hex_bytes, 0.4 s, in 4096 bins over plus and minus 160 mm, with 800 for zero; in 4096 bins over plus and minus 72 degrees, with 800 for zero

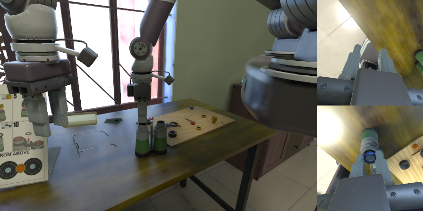R -49 240 563, 1 100 1, -11 0 99, 22. L -205 157 322, 0 100 0, 23 0 97, 36. Base. Camera 382, 1 33 94, 100 -3 0

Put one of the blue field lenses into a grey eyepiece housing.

7FF7FF8678007FB8009D58008008008008008009D9800800800
